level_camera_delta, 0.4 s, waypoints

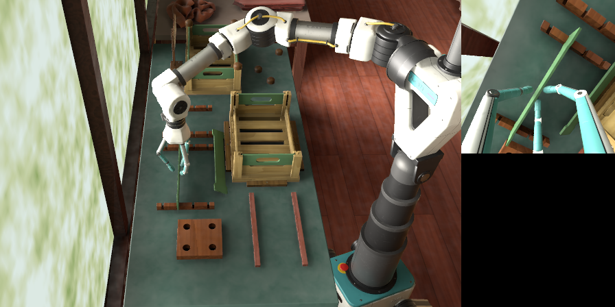R -142 1283 1213, 0 100 1, 100 0 5, 25, tips 0 -20 200, 16 10 199, -16 9 199. Base. Camera 1328, 2 71 71, 100 -2 0

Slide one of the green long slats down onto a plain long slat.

R500501500500500500496t500507498i500500500m500500500 B500500500
